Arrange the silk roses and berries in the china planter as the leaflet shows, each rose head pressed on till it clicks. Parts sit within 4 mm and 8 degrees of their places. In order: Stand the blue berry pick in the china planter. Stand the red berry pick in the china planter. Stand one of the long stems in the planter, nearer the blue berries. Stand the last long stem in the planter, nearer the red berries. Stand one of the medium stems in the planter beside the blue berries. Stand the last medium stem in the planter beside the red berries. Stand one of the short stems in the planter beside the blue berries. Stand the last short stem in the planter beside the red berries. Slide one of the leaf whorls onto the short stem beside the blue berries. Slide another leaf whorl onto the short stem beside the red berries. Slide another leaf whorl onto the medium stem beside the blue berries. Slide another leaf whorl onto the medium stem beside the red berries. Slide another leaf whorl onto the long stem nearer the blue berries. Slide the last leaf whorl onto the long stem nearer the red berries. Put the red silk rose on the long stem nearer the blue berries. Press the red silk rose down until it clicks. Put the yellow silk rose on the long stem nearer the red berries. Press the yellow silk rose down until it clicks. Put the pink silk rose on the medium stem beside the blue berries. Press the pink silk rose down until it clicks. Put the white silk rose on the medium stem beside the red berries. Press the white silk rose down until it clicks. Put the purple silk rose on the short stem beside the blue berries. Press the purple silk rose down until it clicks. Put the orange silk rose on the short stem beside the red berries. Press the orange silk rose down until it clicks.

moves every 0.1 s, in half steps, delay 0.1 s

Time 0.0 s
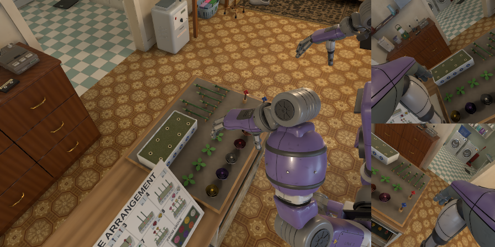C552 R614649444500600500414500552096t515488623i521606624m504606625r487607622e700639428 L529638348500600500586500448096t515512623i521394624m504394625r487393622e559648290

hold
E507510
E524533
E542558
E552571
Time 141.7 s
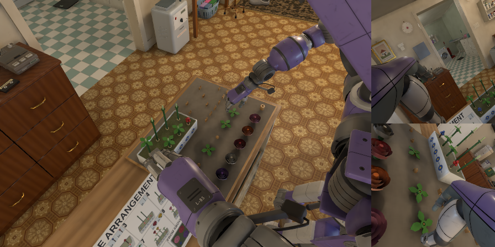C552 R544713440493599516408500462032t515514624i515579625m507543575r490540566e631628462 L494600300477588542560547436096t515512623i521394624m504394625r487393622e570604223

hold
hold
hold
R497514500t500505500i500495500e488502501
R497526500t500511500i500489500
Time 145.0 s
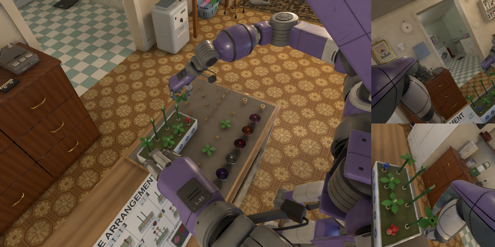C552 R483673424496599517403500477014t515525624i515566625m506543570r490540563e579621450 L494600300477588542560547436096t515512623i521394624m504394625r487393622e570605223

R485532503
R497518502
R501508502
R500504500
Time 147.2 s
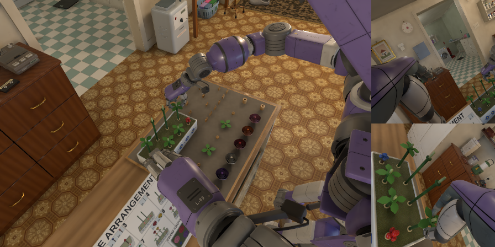C552 R480685424497599517403501478015t515525624i515566626m506543570r490540563e575627445 L494600300477588542560547436096t515512623i521394624m504394625r487393622e570604223

R500478500t500497500i500503500
R505458494t500497500i500503500
R527454479502492503500t500492500i500510500m500500502r500500501
R550460460506480505500t500492500i499510500r500500502e534478530
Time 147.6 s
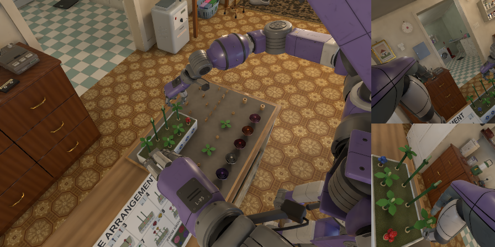C552 R480681424497599517403501477019t515522624i515569626m506543570r490540563e575625446 L494600300477588542560547436096t515512623i521394624m504394625r487393622e570604223

R570480443508472504500m500500502e540484533
R579496432509468506500m500500502r500500502e541496527
R580518429509466506500i500501500e539510521
R573536431511464505500
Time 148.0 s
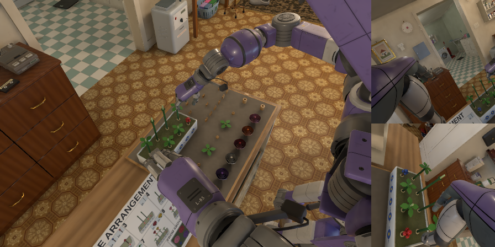C552 R493676413489597521408498460031t515515624i515579626m506543573r490540565e583623452 L494600300477588542560547436096t515512623i521394624m504394625r487393622e570605223

R564558435511462505500
R550570443510462507500
R541584447510464507500
R532592452509466506500
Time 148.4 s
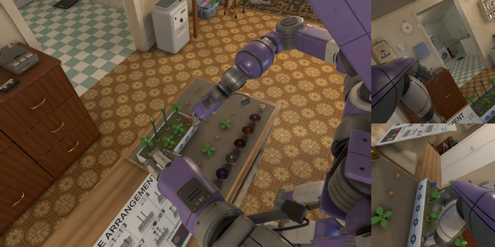C552 R506686399478594525422498437032t515514624i515579626m506543574r490540566e589629454 L494600300477588542560547436096t515512623i521394624m504394625r487393622e570604223

R527596459508470504500e498546484
R520590469506476505500e498542484
R514576482
R507558493501496502500
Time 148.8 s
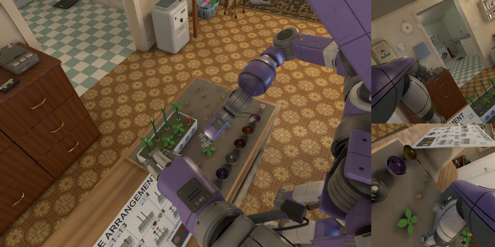C552 R512707390468591524439500421032t515514624i515579626m506543574r490540566e589641450 L494600300477588542560547436096t515512623i521394624m504394625r487393622e570605223

R502532499
R500512500
hold
hold
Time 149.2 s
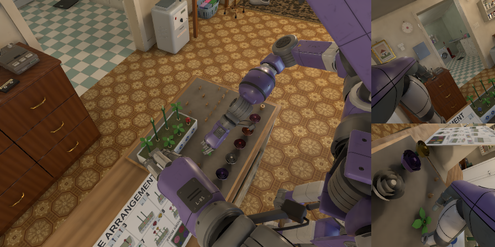C552 R512713390467591525439500421032t515514624i515579626m506543574r490540566e589644449 L494600300477588542560547436096t515512623i521394624m504394625r487393622e570605223

R500512500t500503501i500497500
R500524500t500509501i500491500
R500526500t500509500i500490500
R500518500t500504499i500496499m500500499r500500499
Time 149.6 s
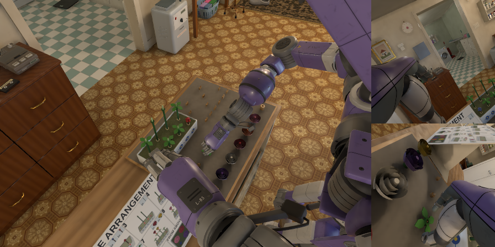C552 R512716390468591525439500421028t515517625i515576626m506543574r490540566e590645448 L494600300477588542560547436096t515512623i521394624m504394625r487393622e570605223

R500510500t500502500i500497500m500500501r500500501
Rt500503500i500496500
Rr500500501
Rt500502500i500498500
